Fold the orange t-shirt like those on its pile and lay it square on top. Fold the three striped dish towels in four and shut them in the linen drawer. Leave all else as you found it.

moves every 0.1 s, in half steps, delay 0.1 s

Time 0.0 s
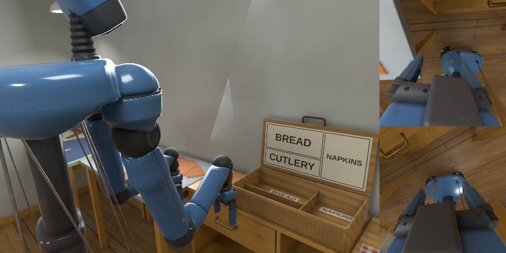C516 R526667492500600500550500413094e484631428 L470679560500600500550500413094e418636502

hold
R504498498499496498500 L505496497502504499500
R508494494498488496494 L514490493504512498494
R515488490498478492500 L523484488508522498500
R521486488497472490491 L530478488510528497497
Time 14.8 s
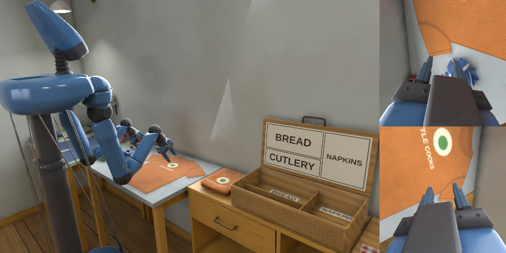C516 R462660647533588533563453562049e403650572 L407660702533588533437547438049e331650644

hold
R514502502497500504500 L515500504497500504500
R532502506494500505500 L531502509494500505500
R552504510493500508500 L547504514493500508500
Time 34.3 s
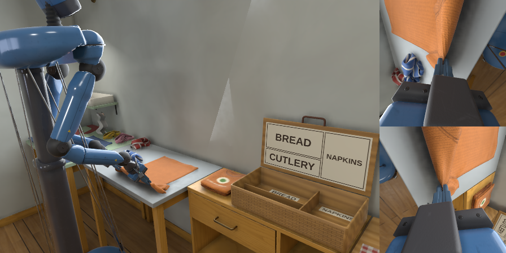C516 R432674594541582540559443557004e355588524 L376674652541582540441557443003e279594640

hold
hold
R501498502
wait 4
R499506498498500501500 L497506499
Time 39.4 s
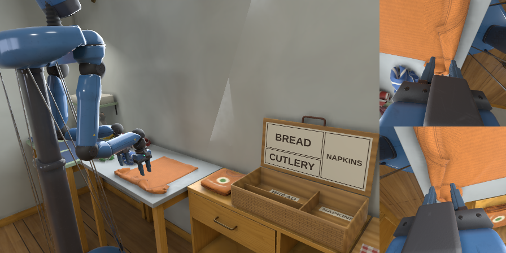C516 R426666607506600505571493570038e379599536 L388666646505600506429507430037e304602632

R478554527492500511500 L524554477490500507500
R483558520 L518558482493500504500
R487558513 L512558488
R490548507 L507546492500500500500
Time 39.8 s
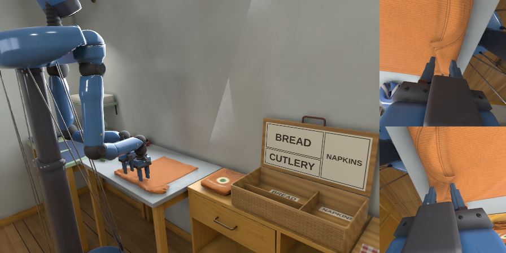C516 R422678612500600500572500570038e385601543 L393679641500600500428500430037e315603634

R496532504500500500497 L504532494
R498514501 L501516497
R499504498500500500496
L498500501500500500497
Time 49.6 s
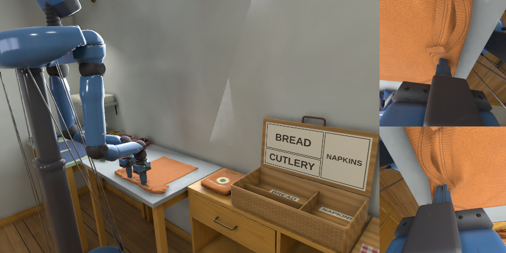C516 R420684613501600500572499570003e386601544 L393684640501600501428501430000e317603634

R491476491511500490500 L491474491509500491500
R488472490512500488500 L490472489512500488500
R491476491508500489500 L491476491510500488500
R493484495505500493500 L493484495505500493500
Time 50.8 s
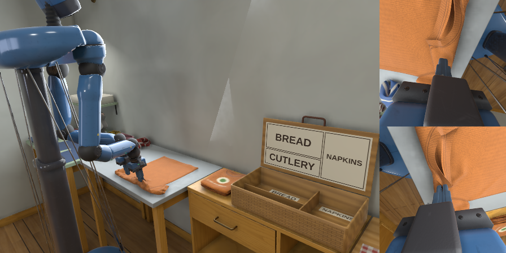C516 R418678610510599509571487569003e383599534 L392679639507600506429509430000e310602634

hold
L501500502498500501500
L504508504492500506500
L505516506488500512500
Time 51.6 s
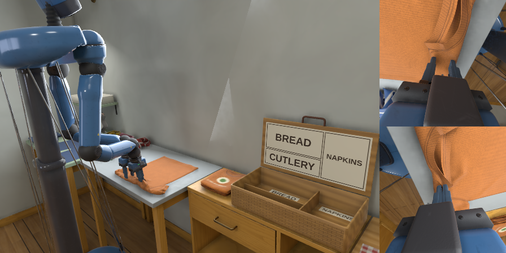C516 R418678610510599509571487569003e383599534 L393684640499600500428499430034e316603634

R498498501502500499500 L497506499
hold
R500500500 L500502500
hold
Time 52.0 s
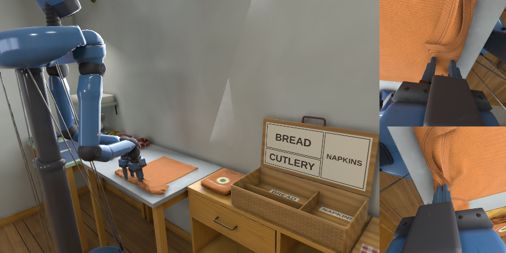C516 R418678610510599510571486569003e383599533 L393686640500600500428500430034e317603634

hold
hold
L498500501500500500493
hold
L500502500500500500493
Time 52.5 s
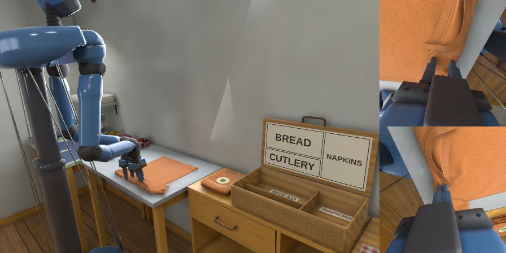C516 R418678610510599510571486569003e383599533 L393685640500600500428500430034e317603634

hold
hold
L500500500
L500500500500500500493
hold
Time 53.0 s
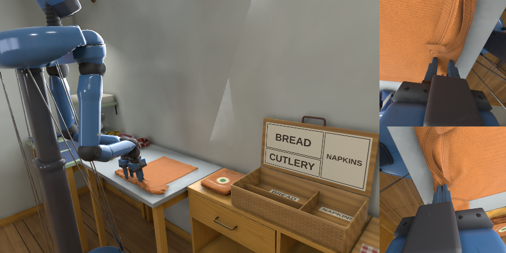C516 R418678610510599510571486569003e383599533 L393686640500600500428500430021e317603634

hold
hold
L500500500500500500493
hold
hold
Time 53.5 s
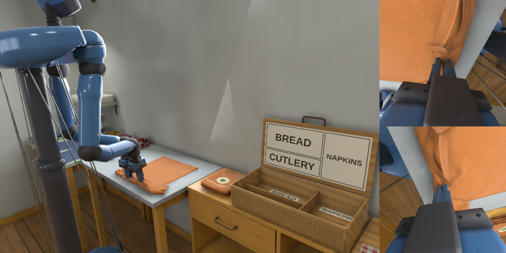C516 R418678610510599510571486569003e383599533 L393685640500600500428500430014e317603634

L500502500
L500502500500500500495
hold
L500500500500500500497
hold
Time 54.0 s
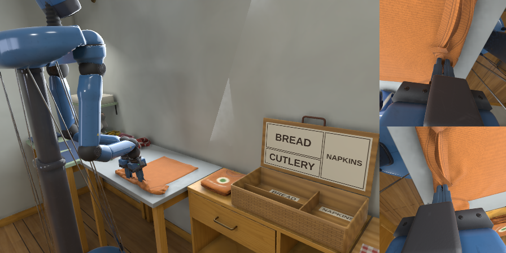C516 R418678610510599510571486569003e383599533 L393685640500600500428500430005e317603634

L498502501
hold
hold
L499502498500500500490
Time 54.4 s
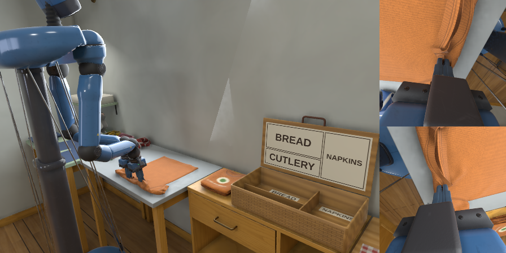C516 R418678610510599510571486569003e383599533 L393685640500600500428500430005e317603634

hold
hold
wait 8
L497494499503500496500
L494484496505500493500
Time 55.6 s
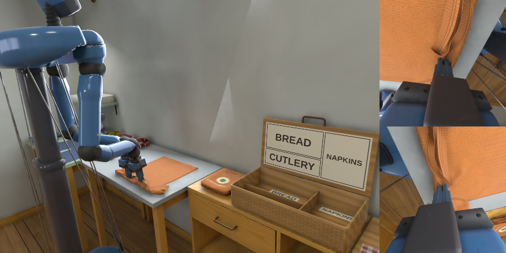C516 R418678610510599510571486569003e383599533 L393685640500600500429500430004e316603634

L492476493511500490500
L491470491513500489500
L494474492509500491500
L496484496505500493500
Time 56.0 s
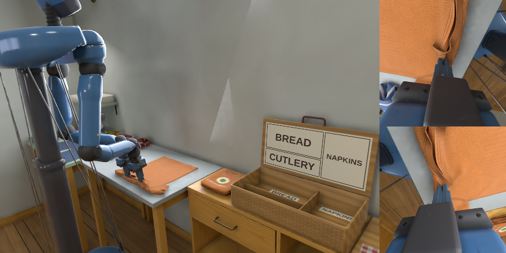C516 R418678610510599510571486569003e383599533 L391681638507600507429509430004e310602634

L497492499
hold
hold
L500500500502500499500
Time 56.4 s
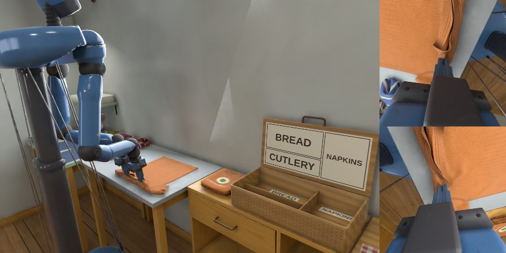C516 R418678610510599510571486569003e383599533 L390678638510599509429513431004e307602634

hold
hold
hold
hold
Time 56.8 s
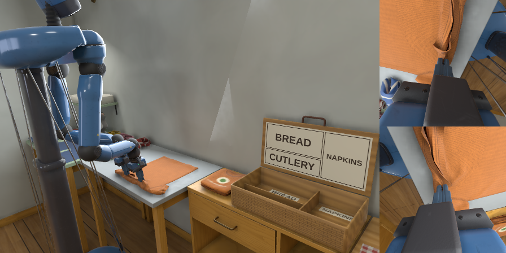C516 R418678610510599510571486569003e383599533 L390678638510599510429514431004e307602634

hold
hold
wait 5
R495496494 L495494494
R487492487502500499500 L488490488502500499500
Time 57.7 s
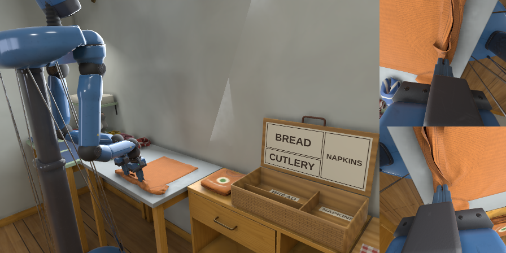C516 R417677610510599510571486569003e382599533 L390678637510599510429514431004e306602634

R480490478503500496500 L479488481503500496500
R475492472503500496500 L475490477503500496500
R471498472 L473498473
R471506472502500499500 L472506471502500499500
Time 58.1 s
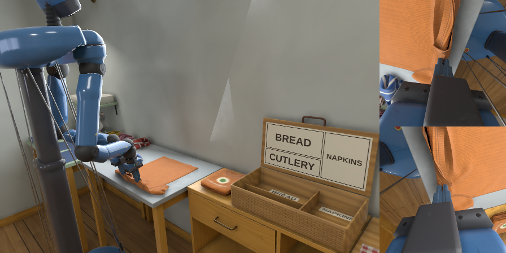C516 R413676605512599511571484569003e382597527 L386676633512599512430517431004e302601635

R473512473 L473512473
R474518475 L474518475
R476524478499500503500 L475524477496500502500
R478526478497500504500 L477526480495500503500
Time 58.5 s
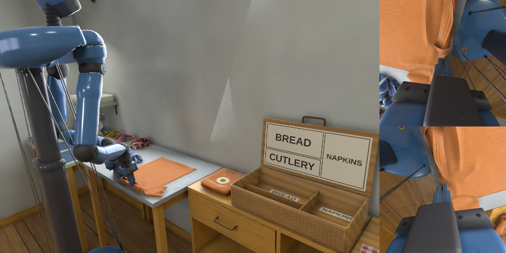C516 R406680599512599512571483569003e385594519 L379680626512599512430517431004e298600639

R483522484496498504500 L484522486
R490516489 L490516489499500503500
R496508496 L496508496
L497502499498500501500
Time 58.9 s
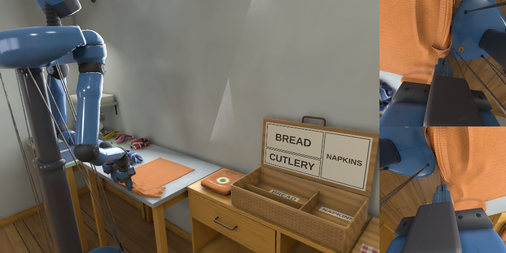C516 R404684596510599510571486569003e386593518 L377684624510599510429514431004e298600639

hold
hold
R498500501498500501517 L502500499498500501516
R499500503497500504500 L503500501497500504500
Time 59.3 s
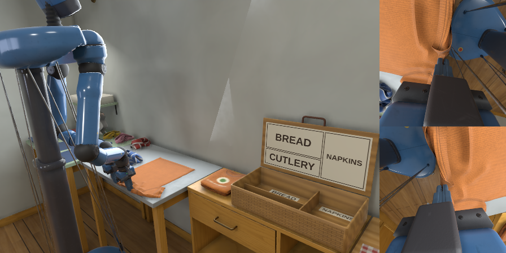C516 R404684596510599509571487570003e386594519 L377684624510599509429513430004e298600639

R500500504496500504500 L503500501496502506500
R499500503494500505500 L504500500494500505500
R499500503494500505500 L504500498496500504500
L502498499497500504500
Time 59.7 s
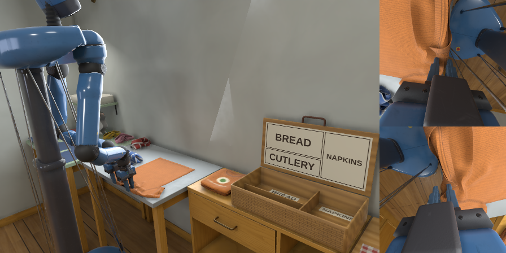C516 R404684597506600505571492570020e385595521 L377684624506600505429508430020e300601638

R501500502498500501500 L502498499
hold
hold
hold
hold
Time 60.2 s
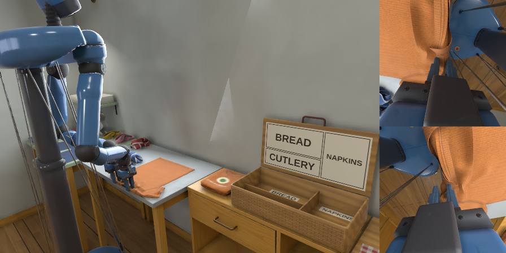C516 R404684597505600505571493570020e385595522 L377684624505600505429507430020e300601637

R491500491495500507500 L492502493494500505500
R481502485488500512500 L485502483488500512500
R473504478484500517500 L478504473484500517500
R468506471481500521500 L469506469481500521500
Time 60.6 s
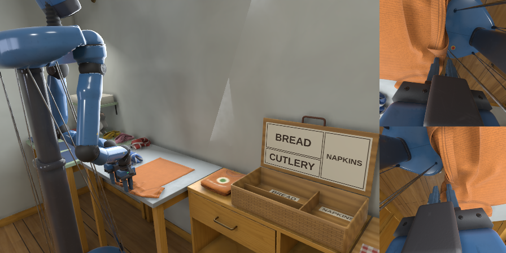C516 R400684594497600497571505570020e384596524 L374684620497600497429495430020e302601637

R466510468482500518500 L466510468483500520500
R466512468484500517503 L466512468484500517503
R470510466484500517500 L465508470485500514500
R475500468485500514507 L466500477485500514507
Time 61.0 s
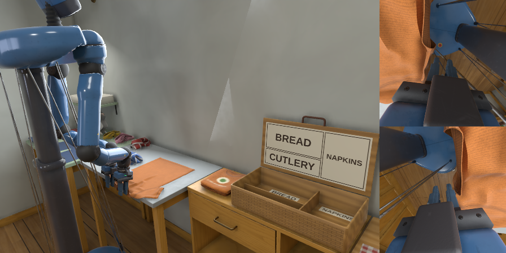C516 R393686588485598485570521569020e385596525 L368686614485598486430479432020e303601636

R486480476489500510500 L472482489490500512500
R497464481496500506507 L482464500494500505507
R506458486 L487456506
R512456488499500498500 L487456511502500499500
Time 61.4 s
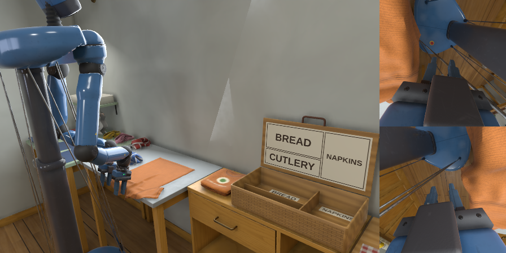C516 R392680582478596480568530567031e381595523 L362680612479595479432470433031e299601637

R517458489502500495500 L490458516504500496500
R521460494505500493504 L494462523506500495505
R526462498507500492500 L500464527508500494500
R530466503507500492500 L502466530508500494500
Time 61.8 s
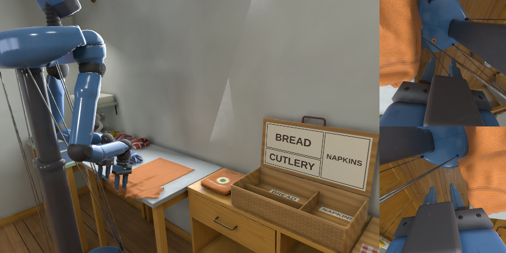C516 R396671581483597483569524568035e377593519 L361671617483597483431476432036e293599637

R533468504506500495500 L505468533506500495500
R537470506506500495504 L507470537506500495504
R539474507505500493500 L510474538506500495500
R540478509504500494500 L512476538505500493500
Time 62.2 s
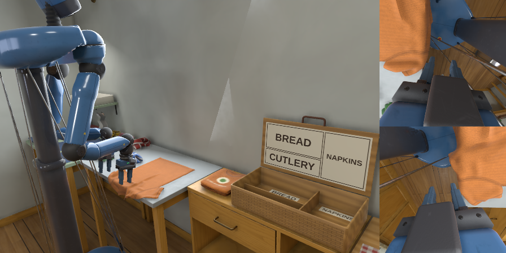C516 R403665582487598488570518569039e372592521 L362665624487598487430482431040e290599635

R531482509502500495500 L509482531504500496500
R521488505503500496500 L506490521504500498500
R511496504
L501498502
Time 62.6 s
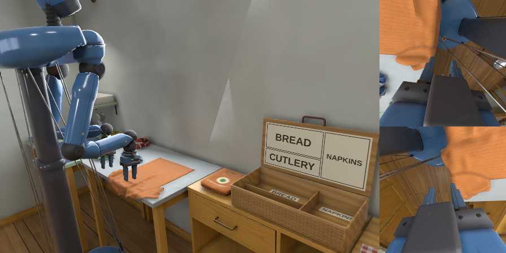C516 R409661583490599490571514569039e369593525 L364662630490599490429485431040e290599633

R500500500
hold
R503498501 L501500502
R512496512501508497500 L512498514502492499500
R526496525503516496500 L525494528504484498500
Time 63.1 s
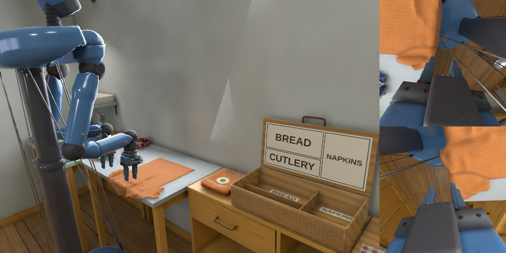C516 R410661584490599490571514569039e369593525 L364661631490599490430486430040e290599633

R540494536502524495500 L536492540505476497500
R551492544502532495500 L544492552507470496497
R555492548504534494500 L548494556507466496500
R554494549504532494497 L547496555507466496500
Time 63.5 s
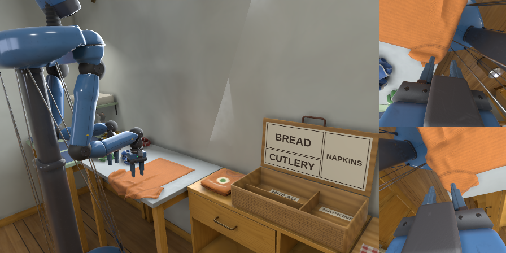C516 R421660594493600495586509550039e374598535 L374660642494600493448491415037e299601630

R553496548503532492500 L546496553509468496500
R552498546504534491500 L546496553509468496500
R552498546504534491500 L545496551507468496500
R552498546504532494500 L545498551507466496500
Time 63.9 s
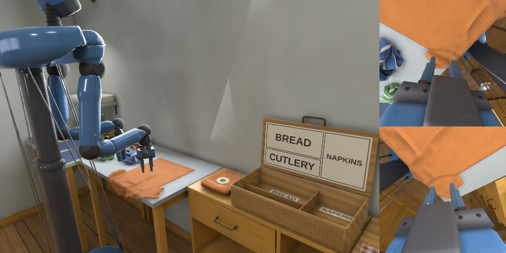C516 R431659603497600498596503529036e380600542 L383659653498600497468496405037e306602631

R552498546504532496500 L545500551506466495500
R551500544504534496500 L545500551504468496500
R549502545505534497500 L544502552503468496500
R549504545505532497500 L543504550502466495500
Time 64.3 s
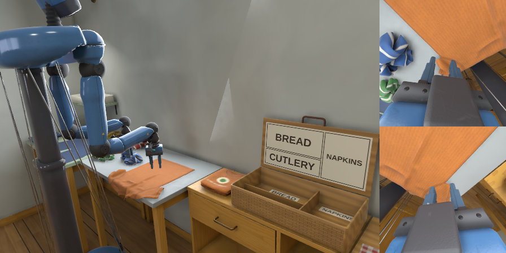C516 R444659615501600502600499500036e390602554 L394659666502600501497501400037e319602635

R548506543505532497500 L544506548502466495500
R548506543505534497500 L544508548502466495500
R548508543506534499500 L544508548502466495500
R549510540506534499500 L544510548502468495500
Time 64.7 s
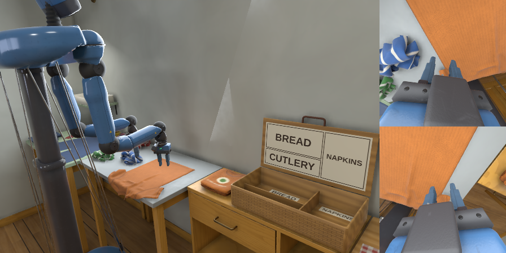C516 R454661623503600505597498478036e396602561 L403661675505600502520501402037e327602639

R549512540504534498500 L542512548504468494500
R548514543504532498500 L542512548504466494500
R546514542505532497500 L541514547502466495500
R545514540505534497500 L541516547502466495500
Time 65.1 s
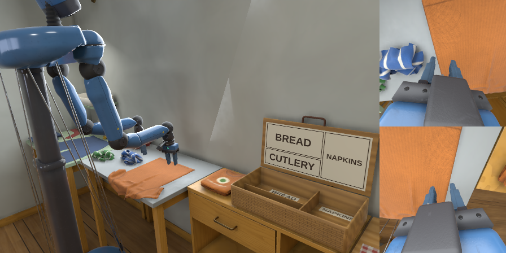C516 R465664633505600507588499453036e405601570 L412664686508600505545501411037e336600644

R546516539505534497500 L542518544502466495500
R546518538505532497500 L541518542502468495500
R535514530505524497500 L530514534503476496500
R523510520504516498500 L521508523501484497500
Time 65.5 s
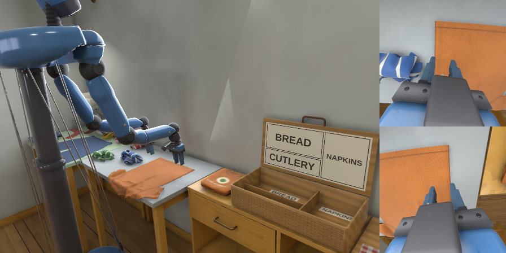C516 R475668641509599509574499433036e413597579 L421668696509599509566500425037e347596651

R509504509502510499500 L510502511501492497500
hold
R497498499
L499498498500500500500
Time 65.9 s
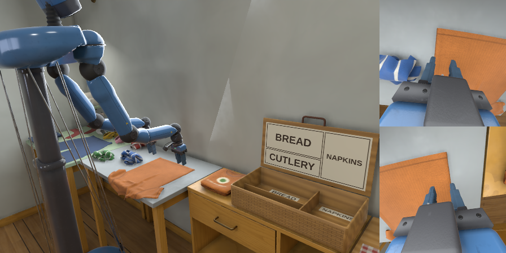C516 R476669643510599510570500428036e416596581 L423669698510599510570500428037e350594653

hold
hold
Re500506500 Le499506498
R500498500e499514498 Le497514499
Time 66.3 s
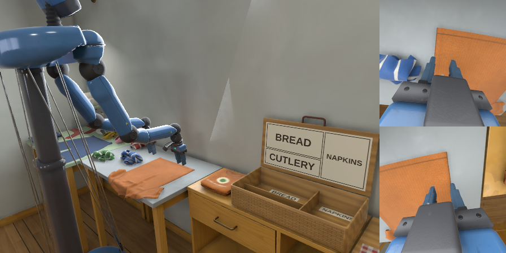C516 R477669643510599510570500428036e416597581 L423669698510599510570500428037e350594653

Re499520498 Le496520497
Re499522498 Le496524497
R500498500e499526498 Le496528497
Re499532498 L500498500e496532497
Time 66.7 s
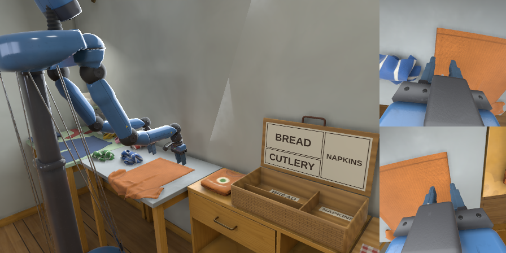C516 R476669643510599510570500428036e415602581 L423669698510599510570500428037e349600653

Re499534498 Le496536497
Re499536498 Le497538499
R500498500e500538500 Le499540498
Re500540500 Le500540500
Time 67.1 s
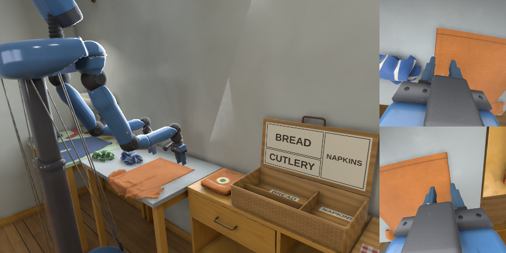C516 R477669643510599510570500428036e415608580 L423669698510599510570500428037e348606652

Re501540502 Le500540500
Re502540504 Le503540501
Re504540503 Le503540501
Re504538504 Le504538503
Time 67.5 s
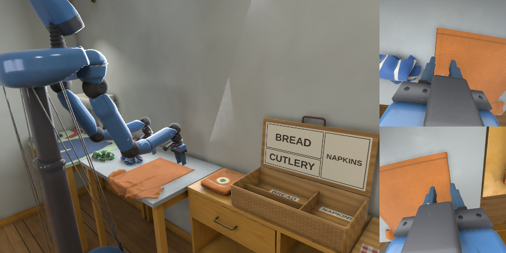C516 R477669643510599510570500428036e415619581 L423669698510599510570500428037e348617652

Re504536504 Le504538503
Re504536504 Le505536502
Re505536506 Le506536504
Re505536506 L500500500e506536504
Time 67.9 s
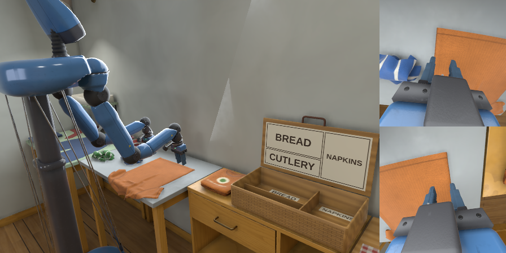C516 R477669643510599510570500428036e416625581 L423669698510599510570500428037e349624653

Re505534506 Le506534504
Re505528506 Le506528504
R500500500e504522504 L500500500e506522504
Re504518504 Le505518502
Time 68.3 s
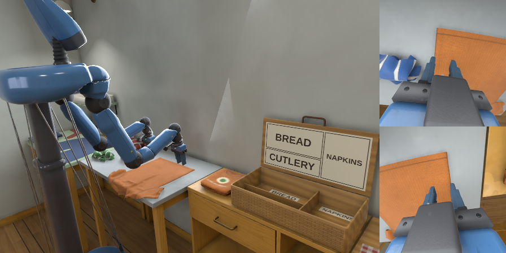C516 R477669643510599510570500428036e417633583 L423669698510599510570500428037e350631653

R500502500
Re501510502 Le503510501
hold
hold
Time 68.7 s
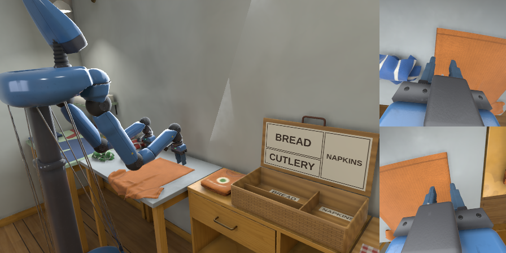C516 R477669643510599510570500428036e418636583 L423669698510599510570500428037e351634654

hold
hold
R507504505498500501500 L506504508498500501500
R515508513497500504500 L512508516497500504500
R526514521496500504500 L520514526496500504500
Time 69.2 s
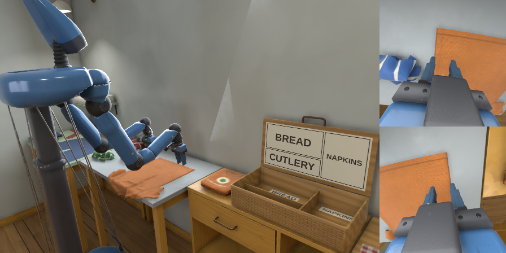C516 R477669644510599509570500428036e418635584 L424669699510599509570500428037e352634655

R530520525494500505500 L524520530494500505500
R530524525493500508500 L524524530493498508500
R529526523493500508500 L522528527493498508500
R524530522493500508500 L521530523495500507500
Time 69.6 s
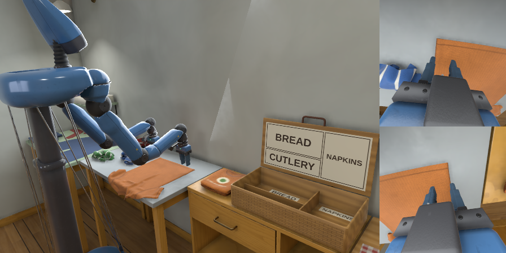C516 R483674649505600504570500428036e425630591 L428674705504600504570500429037e359628660

R520536517495500507500 L517534521494500505500
R515540513 L514540515
R510540511 L512542510
R506532508 L507534505500500500500
